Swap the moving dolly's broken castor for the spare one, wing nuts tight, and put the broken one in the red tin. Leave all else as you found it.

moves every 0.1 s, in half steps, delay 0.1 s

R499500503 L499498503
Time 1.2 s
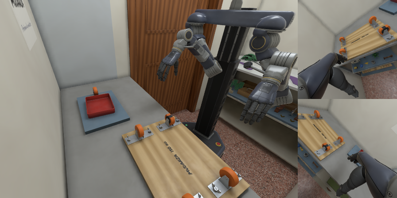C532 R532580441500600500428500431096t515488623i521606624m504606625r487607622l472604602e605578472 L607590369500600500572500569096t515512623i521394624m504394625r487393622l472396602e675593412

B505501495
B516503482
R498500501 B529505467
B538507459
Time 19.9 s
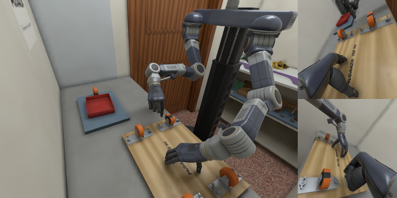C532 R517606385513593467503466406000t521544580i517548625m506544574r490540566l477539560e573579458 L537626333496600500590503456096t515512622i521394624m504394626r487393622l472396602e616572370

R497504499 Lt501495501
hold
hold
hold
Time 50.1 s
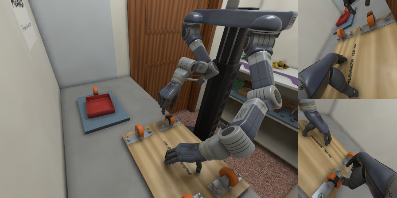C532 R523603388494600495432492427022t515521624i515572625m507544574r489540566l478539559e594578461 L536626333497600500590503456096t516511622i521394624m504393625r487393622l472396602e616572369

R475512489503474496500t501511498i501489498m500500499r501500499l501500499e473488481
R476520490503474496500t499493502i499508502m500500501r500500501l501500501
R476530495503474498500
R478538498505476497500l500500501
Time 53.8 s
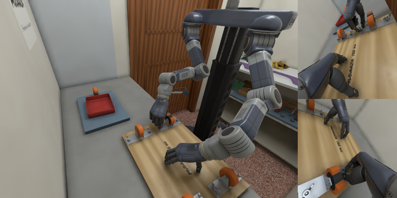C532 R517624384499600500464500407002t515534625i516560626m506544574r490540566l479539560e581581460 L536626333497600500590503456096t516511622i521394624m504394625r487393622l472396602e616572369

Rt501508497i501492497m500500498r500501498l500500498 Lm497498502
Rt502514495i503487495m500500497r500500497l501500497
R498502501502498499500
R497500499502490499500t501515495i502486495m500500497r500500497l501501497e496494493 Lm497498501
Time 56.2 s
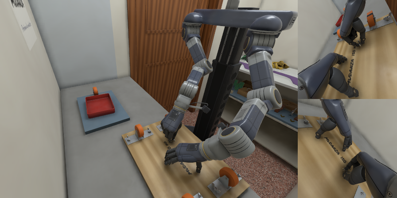C532 R529625364500600500434500425001t515536624i516558625m507545563r490542556l478542551e581572453 L536626333497600500590503456096t516511622i521394624m504394625r487393622l472396602e616572369

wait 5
Rt501508497i501491497r500501500 Lm496498500
Rt500501500i500499500r500501500
R498500501t500499500i500501500r500499500
Rt500498500i500503500r500499500
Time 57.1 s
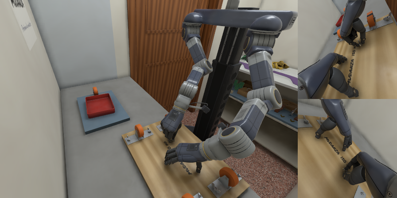C532 R529625364500600500434500425003t514534624i516559626m507545563r490543556l478542551e581572453 L536626333497600500590503456096t516511622i521394624m504394625r487393622l472396602e616572369

Rt500497500i499504500
Rt500494500i499506500m500500502r500500501l500499501
Rt500491500i499509500r500498503
Rt501493500m500499507r500499506l501498505 Lm497498501
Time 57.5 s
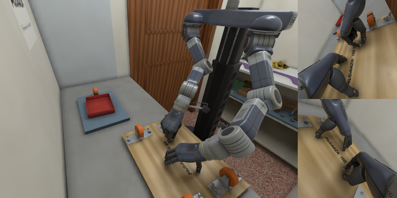C532 R529625364500600500434500425009t514530624i515564626m507545563r490541557l478541551e581572453 L536626333497600500590502456096t516511622i521394624m504394625r487393622l472396602e616572369

Rm500497506r500499504l501499503
Rm499499507r500500503l501499506
Rt500499500m499500505r500500502
Rr500500502l500499504
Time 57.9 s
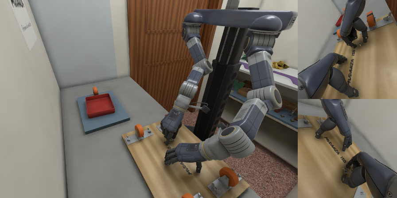C532 R529625364500600500434500425017t515525624i515570626m507543570r490540561l478540555e581572453 L536626333497600500590502456096t516511622i521394624m504393625r487393622l472396602e616572369

Rm500500502r500500502
R500498500m500500502r500500502
R501488502r500500502
R502468503500502500500 Lm497498502
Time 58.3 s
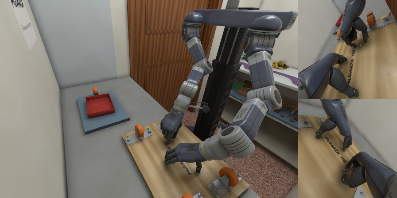C532 R529624364500600500434500425018t515524624i515570626m506543574r490540565l478539559e582572453 L536626333497600500590503456096t516511622i521394624m504394625r487393622l472396602e616572369

R509458509500508500500r500500501
R524468514500520500500
R533482523502530499500
R538490527502534499500e539502513
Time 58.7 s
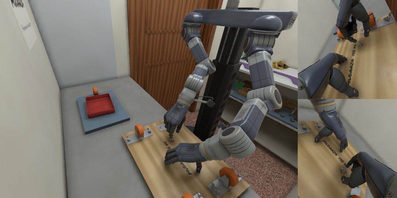C532 R533617366500600500427500432018t515524624i515570626m506543574r490540566l478539559e586571454 L536626333497600500590503456096t516511622i521394624m504394626r487393622l472396602e616572369

R539494529500536500500e539502513
R539494529500536500500
R539494529502536499500
R538492527502536499500 Lm497498500
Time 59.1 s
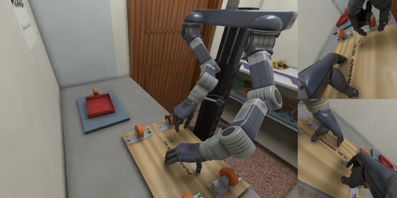C532 R542615373500600499411500454018t515524624i515570626m506543574r490540566l478539559e594573457 L536626333497600500590503456096t516511622i521394624m504394626r487393622l472396602e616572369

R538494527500534500500
R534494529500534500500
R526498534502536499500
R510500538502536499500
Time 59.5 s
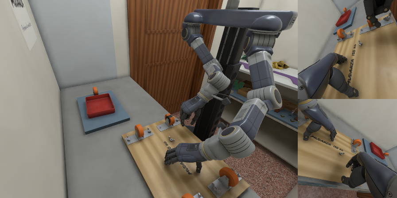C532 R550614379500600499402500480018t515524624i515570626m506543574r490540566l478539559e599573460 L536626333497600500590503456096t516511622i521394624m504393625r487393622l472396602e616572369

R492504543502534499500
R480506550502534499500e506504506
R473508554502536499500e506504506
R470508553502536499500
